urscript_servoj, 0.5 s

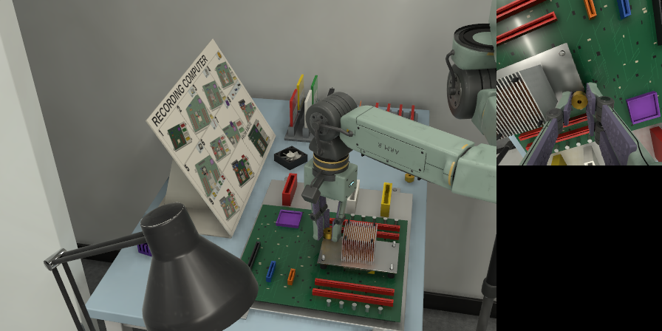R joints -107 93 86 136 85 91 -99, 485 210 60, 0 0 -100, 94 -35 0, 19. Torso joints 618. Base. Camera 359 1136 809, 24 -81 -54, -97 -26 -5
servoj([-1.8709, 1.6242, 1.4957, 2.3787, 1.4852, 1.5833, -1.7278])
rq_move(214)
set_torso([0.618])
set_base([0.000, 0.000, 0.0000])

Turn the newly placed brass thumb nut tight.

servoj([-1.8650, 1.5818, 1.4674, 2.3778, 1.4977, 1.6316, -0.6050])
rq_move(227)
set_torso([0.614])
set_base([0.000, 0.000, 0.0002])
